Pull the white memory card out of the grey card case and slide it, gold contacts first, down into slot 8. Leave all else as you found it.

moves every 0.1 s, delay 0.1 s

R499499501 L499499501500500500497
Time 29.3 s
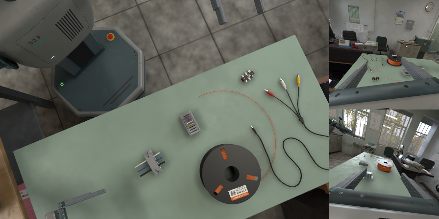C584 R460698195594516531534485407128e317687203 L557677337531519407410473465128e512734442

L500499499
L500500495501500500491
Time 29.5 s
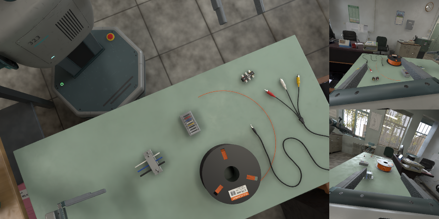C584 R460698195594516531534485407128e317687203 L557677337531519407410473465125e512734442

L501502488503500499500
L502503479506500499491
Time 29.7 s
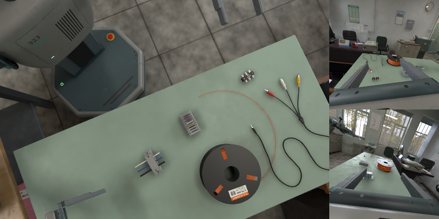C584 R460698195594516531534485407128e317687203 L557677336531520407411473464117e512733442

L503505467507500499500
L503507456508499499492
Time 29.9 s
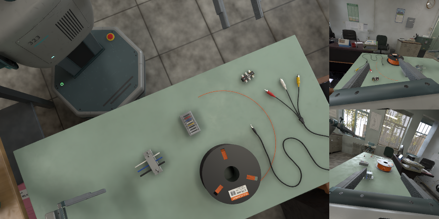C584 R460698195594516531534485407128e317687203 L558678333531523408410475464108e515731442

L501509448508499499500
L498510443508499498500
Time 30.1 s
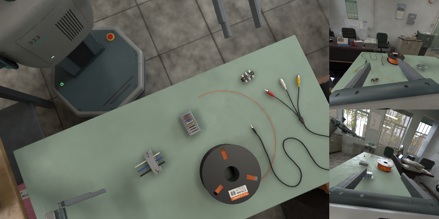C584 R460698195594516531534485407128e317687203 L558679325531527409410477462100e520726441

L494511441508499498492
L491512442508500498500
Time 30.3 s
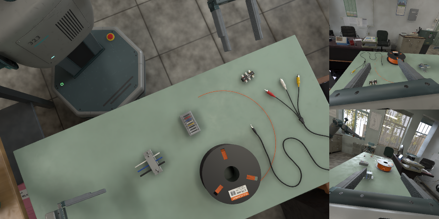C584 R460698195594516531534485407128e317687203 L558681316532531410410479461092e527720439

L488513443507500499491
L483515443508500499500
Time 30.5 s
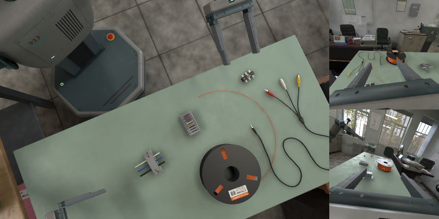C584 R460698195594516531534485407128e317687203 L557683306533534412410482460083e534714434

L478516441508500499492
L473518439508500499500
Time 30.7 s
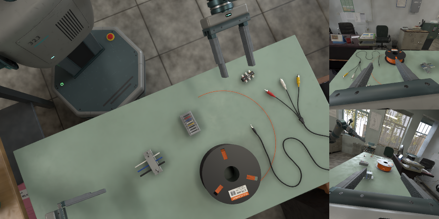C584 R460698195594516531534485407128e317687203 L554686298533538414410484459075e540713424

L469521440508500498491
L465524444509500498500
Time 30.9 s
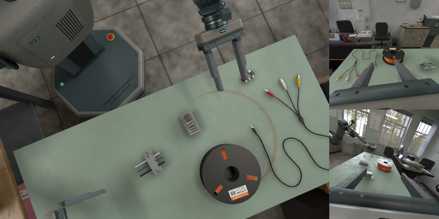C584 R460698195594516531534485407128e317687203 L550689288533542415410487458066e544715410

L462527448509500498494
L461529455509499499500
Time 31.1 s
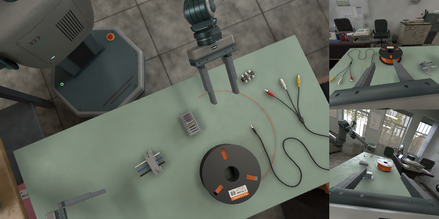C584 R460698195594516531534485407128e317687203 L545693279534545418410490457060e546718396

L462531461509499499500
L466531470508499499500
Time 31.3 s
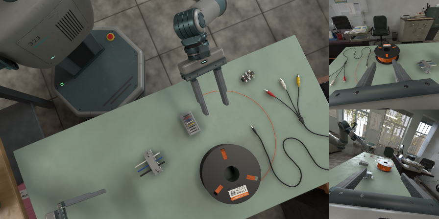C584 R460698195594516531534485407128e317687204 L538698271535549420410493456060e546721383

L471531478508500499500
L477528486507500499500
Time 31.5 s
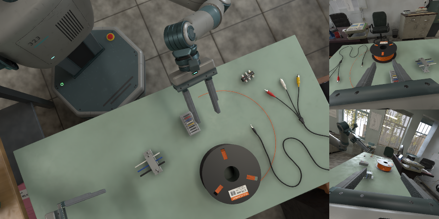C584 R460698195594516531534485407128e317687204 L533703266536552423411495456060e544723373

L483524491507500499500
L488518495
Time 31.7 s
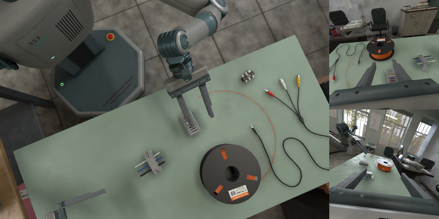C584 R460698195594516531534485407128e317687204 L529708264536555425411498455060e543725368

L492513498504500500500
hold
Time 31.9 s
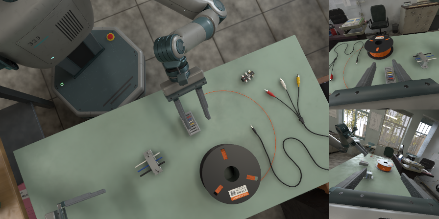C584 R460698195594516531534485407128e317687204 L527711263537557426411500455060e541726365

hold
hold
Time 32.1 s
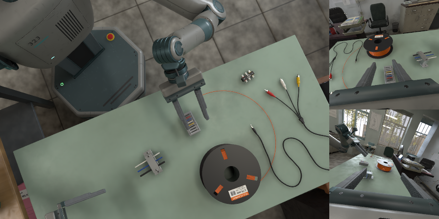C584 R460698195594516531534485407128e317687204 L527712263536558427411500455060e541727365

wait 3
L500499502
hold
hold
L497503502499500500493
L494508501499500500485
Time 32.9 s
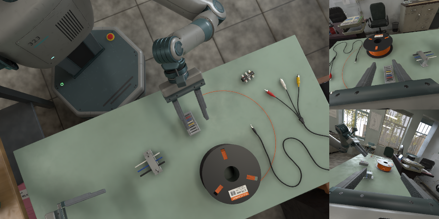C584 R460698195594515531534485407128e317687204 L527712263536558427410500455060e541727365

L492517501
L491524500500499500492
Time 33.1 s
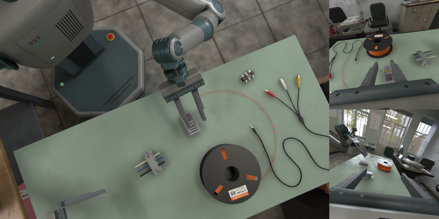C584 R460698195594515531534485407128e317687204 L526713263536558427411500455045e540728365

L493528500
L495529501
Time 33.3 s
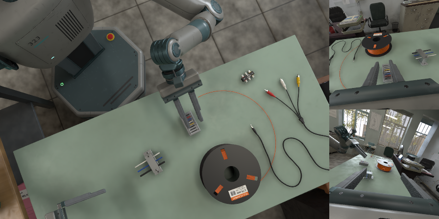C584 R460698195594515531534485407128e317687204 L525717263536558427411500455037e539730366

L498525501
L499518502
